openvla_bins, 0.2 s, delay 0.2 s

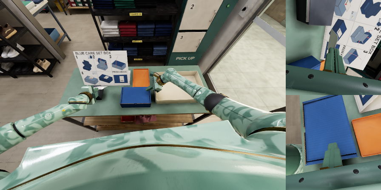R 36 -43 733, -64 39 66, -3 -87 49, 0. L -324 -38 661, -2 -39 92, -1 -92 -39, 0. Base. Camera 1545, 0 -49 -87

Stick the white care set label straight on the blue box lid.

128 128 128 128 128 128 0 166 128 127 135 128 129 0 128 128 128
